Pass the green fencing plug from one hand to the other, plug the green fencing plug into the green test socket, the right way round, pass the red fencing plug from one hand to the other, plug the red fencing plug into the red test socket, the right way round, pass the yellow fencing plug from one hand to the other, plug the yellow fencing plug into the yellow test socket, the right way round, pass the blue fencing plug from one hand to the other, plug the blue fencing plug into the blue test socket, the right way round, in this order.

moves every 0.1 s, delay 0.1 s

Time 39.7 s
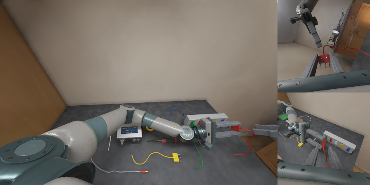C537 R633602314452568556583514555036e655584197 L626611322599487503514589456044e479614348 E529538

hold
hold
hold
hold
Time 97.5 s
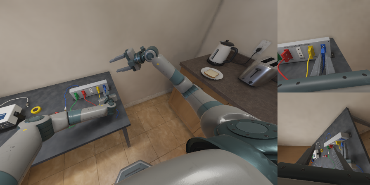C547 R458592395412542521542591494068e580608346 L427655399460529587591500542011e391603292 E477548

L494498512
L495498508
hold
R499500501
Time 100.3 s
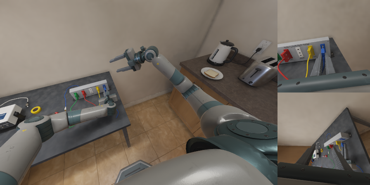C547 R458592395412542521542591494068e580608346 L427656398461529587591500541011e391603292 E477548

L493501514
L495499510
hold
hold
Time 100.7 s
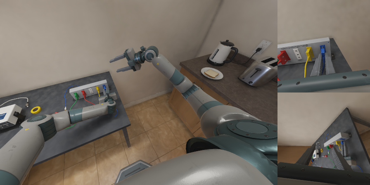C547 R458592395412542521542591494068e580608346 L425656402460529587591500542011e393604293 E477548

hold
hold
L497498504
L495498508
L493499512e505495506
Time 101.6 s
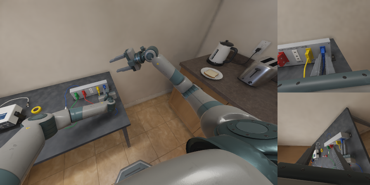C547 R457592396412542522542591494068e580608347 L424657406460529587591500542011e394603296 E477548

L493500512
L497499504
L500498497
L501498495
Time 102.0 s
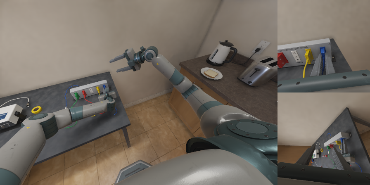C547 R457592396412542521542591494068e579608347 L423657407460529587591500542011e394602296 E477548

hold
hold
hold
hold
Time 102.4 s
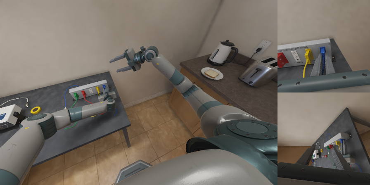C547 R458592395412542521542591494068e580608345 L424656405460529587591500542011e393602293 E477548

hold
L501498497501500500517
L500498498
hold
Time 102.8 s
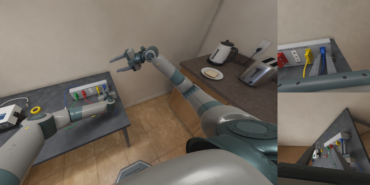C547 R458592395412542521542591494068e580608345 L424656405460529587591500542027e393602293 E477548

hold
hold
L500499500
hold
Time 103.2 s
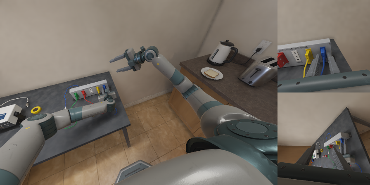C547 R458592395412542521542591494068e580608346 L424656405460528587591500542028e393603294 E477548

hold
hold
hold
L503494489
L508489479
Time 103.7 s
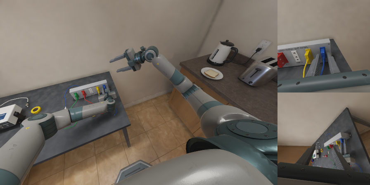C547 R458592395412542521542591494068e580608346 L424656405460528587591500542028e393603294 E477548

L513480468
L516473462
L517467460e487490497
L516464463
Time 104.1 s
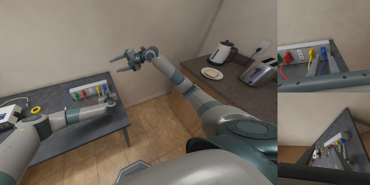C547 R458592395412542521542591494068e580608346 L428650395460529587591500541028e390602292 E477548

L513466470
L510472477
L505482486
L502490492
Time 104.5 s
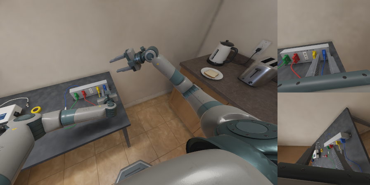C547 R458592395412542521542591494068e580608346 L433639386460529587591500541028e386598291 E477548

hold
L500498498
hold
hold
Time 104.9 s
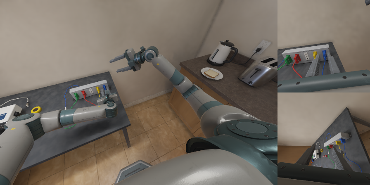C547 R458592395412542521542591494068e580608346 L433639385460528587591500542028e386598291 E477548

hold
hold
hold
hold
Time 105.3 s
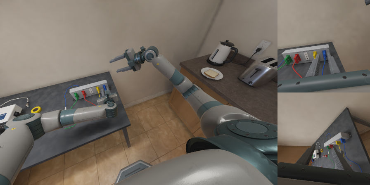C547 R458592395412542521542591494068e580608346 L433639385460528587591500542028e386598291 E477548

hold
hold
hold
hold
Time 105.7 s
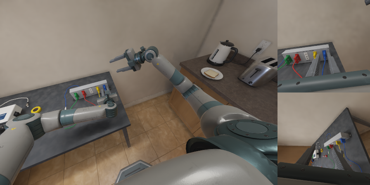C547 R458592395412542521542591494068e580608346 L433639385460528587591500542028e386598291 E477548

done
